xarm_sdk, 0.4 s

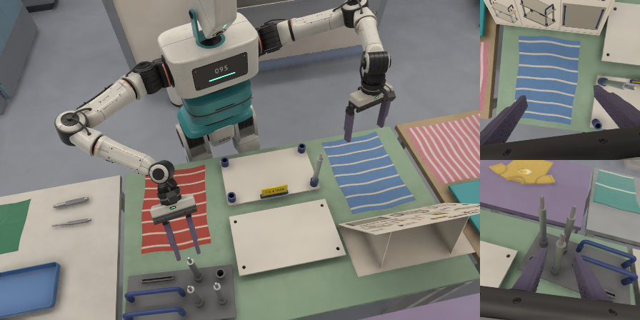R 616 -329 177, 73 -8 -68, -10 -99 0, 50. L 506 372 258, 17 1 -99, 2 -100 0, 128. Base. Camera 1022 -284 1142, -55 20 -81, 41 91 -5
right.set_servo_cartesian([616.3, -328.9, 177.0, -179.9, -47.2, -6.0])
right.set_gripper_position(334)
left.set_servo_cartesian([505.7, 372.2, 257.5, -179.8, -9.9, 1.4])
left.set_gripper_position(850)
base.move(0.0, 0.0, 0.0)

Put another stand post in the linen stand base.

right.set_servo_cartesian([626.7, -329.0, 167.5, -179.9, -47.2, -6.0])
right.set_gripper_position(227)
left.set_servo_cartesian([505.7, 372.2, 257.2, -179.8, -9.9, 1.3])
